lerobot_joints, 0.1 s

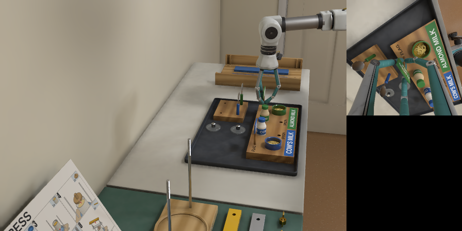R joints 88 74 -90 92 -92 84 73, 512 -420 78, 2 1 -100, -58 81 0, 3, tips 0 -8 199, 5 4 199, -8 5 199. Torso joints 323. Base. Camera 229 1260 836, 34 -83 -44, -93 -36 -3
{"j1.pos": 88.5, "j2.pos": 73.5, "j3.pos": -89.6, "j4.pos": 91.8, "j5.pos": -91.6, "j6.pos": 84.3, "j7.pos": 72.8, "grip.pos": 2, "thumb_x.pos": 0.0, "thumb_y.pos": -8.2, "thumb_z.pos": 198.5, "index_x.pos": 5.5, "index_y.pos": 4.0, "index_z.pos": 198.8, "middle_x.pos": -7.7, "middle_y.pos": 4.7, "middle_z.pos": 199.1, "t1.pos": 322.8, "forward.pos": 0.0, "left.pos": 0.0, "turn_left.pos": 0.0}

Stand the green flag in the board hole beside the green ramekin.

{"j1.pos": 87.6, "j2.pos": 74.0, "j3.pos": -89.7, "j4.pos": 91.8, "j5.pos": -91.2, "j6.pos": 82.8, "j7.pos": 72.3, "grip.pos": 0, "thumb_x.pos": 0.0, "thumb_y.pos": -1.1, "thumb_z.pos": 195.8, "index_x.pos": -4.7, "index_y.pos": -2.4, "index_z.pos": 194.0, "middle_x.pos": 3.1, "middle_y.pos": -2.3, "middle_z.pos": 194.3, "t1.pos": 322.8, "forward.pos": 0.0, "left.pos": -0.1, "turn_left.pos": 0.0}
